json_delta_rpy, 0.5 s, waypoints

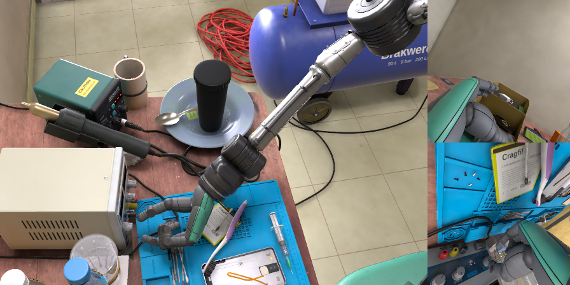R 481 -563 60, 75 -64 -16, 38 61 -70, 13, tips 15 27 125, 15 66 125, 6 43 74, -10 40 66, -22 39 59. L 502 22 209, 42 -89 -19, -86 -32 -41, 96, tips 15 12 123, 21 -106 124, 4 -106 125, -13 -107 122, -28 -104 102. Camera 700 -223 855, -45 -39 -80, -68 73 3

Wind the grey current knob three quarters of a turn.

{"right": {"position": {"x": -0.6, "y": -1.4, "z": 1.3}, "rotation": {"roll": -39.7, "pitch": 34.6, "yaw": 1.1}, "thumb": {"thumb_x": -0.2, "thumb_y": -0.2, "thumb_z": 0.2}, "index": {"index_x": 0.0, "index_y": 0.5, "index_z": 0.0}, "middle": {"middle_x": -0.4, "middle_y": 0.3, "middle_z": -0.2}, "ring": {"ring_x": -0.1, "ring_y": -0.1, "ring_z": -0.7}, "little": {"little_x": 0.2, "little_y": 0.8, "little_z": -0.2}}, "left": {"position": {"x": 0.1, "y": -0.2, "z": 0.0}}}
